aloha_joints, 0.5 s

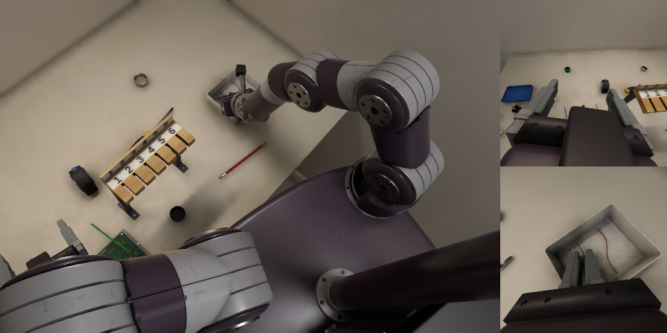R joints -11 35 85 42 34 -24 165, 517 -151 27, 63 -11 -77, -18 -98 0, 12. L joints 77 -1 39 136 -71 -58 -2, 294 401 316, 85 14 -50, 9 -99 -13, 94. Torso joints 807. Base. Camera 37 223 1025, 25 -29 -92, -54 -83 11
[1.339, -0.021, 0.678, 2.378, -1.234, -1.007, -0.035, 1.00, -0.194, 0.619, 1.486, 0.741, 0.593, -0.426, 2.883, 0.13, 0.807, 0.000, 0.000, 0.000]

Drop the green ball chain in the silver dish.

[1.338, -0.022, 0.678, 2.378, -1.233, -1.007, -0.035, 1.00, -0.195, 0.653, 1.481, 0.718, 0.587, -0.430, 2.890, 0.13, 0.807, 0.000, 0.000, 0.000]
